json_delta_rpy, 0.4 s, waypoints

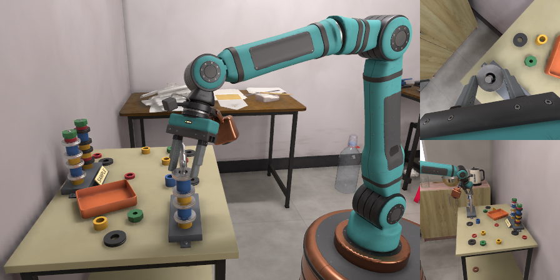R 733 343 170, 22 38 -90, 87 -50 0, 50. Camera 669 1002 489, 1 -94 -35, -100 0 -1

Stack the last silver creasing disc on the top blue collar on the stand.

{"arm": {"position": {"x": 0.0, "y": -0.1, "z": -3.6}, "grip": 0.58}}
